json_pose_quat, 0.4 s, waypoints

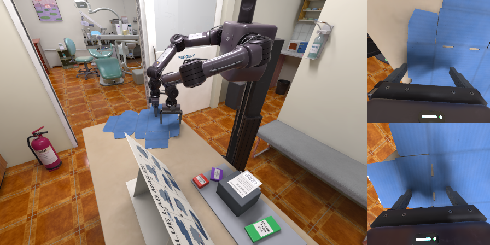R 532 -125 15, 2 0 -100, 3 100 0, 90. L 438 37 30, 4 1 -100, 100 -3 4, 110. Base. Camera 479 922 635, -12 -81 -57, -99 13 2
{"right": {"position": [0.532, -0.125, 0.015], "rotation": [0.008, 0.017, 1.000, 0.000], "gripper": 0.090}, "left": {"position": [0.438, 0.037, 0.030], "rotation": [0.013, 0.719, 0.695, 0.017], "gripper": 0.110}, "base": [0.000, 0.000, 0.000]}

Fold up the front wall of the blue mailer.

{"right": {"position": [0.527, -0.126, 0.005], "rotation": [-0.002, 0.009, 1.000, 0.002]}, "left": {"position": [0.462, 0.035, 0.066], "rotation": [0.017, 0.713, 0.701, 0.017]}, "base": [0.000, 0.000, -0.001]}
